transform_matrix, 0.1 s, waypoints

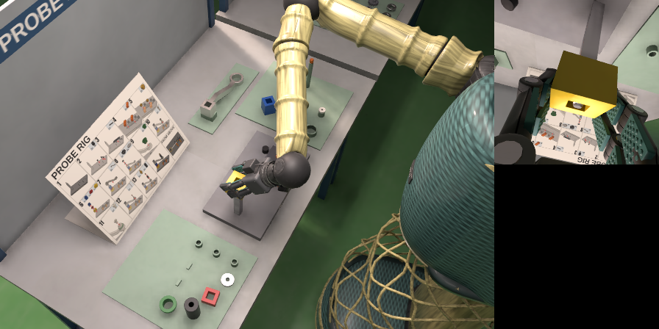R 629 85 185, 66 -13 -74, 19 98 0, 54. Base. Camera 401 727 1281, 16 -53 -83, -95 -31 1
matrix: -0.729 0.192 0.657 0.629 0.143 0.981 -0.128 0.085 -0.670 0.000 -0.743 0.185; gripper: 0.054
base: 0.000 0.000 0.000

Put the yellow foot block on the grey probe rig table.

matrix: -0.730 0.190 0.656 0.629 0.135 0.982 -0.134 0.084 -0.670 -0.009 -0.743 0.144; gripper: 0.041
base: 0.000 0.000 0.001
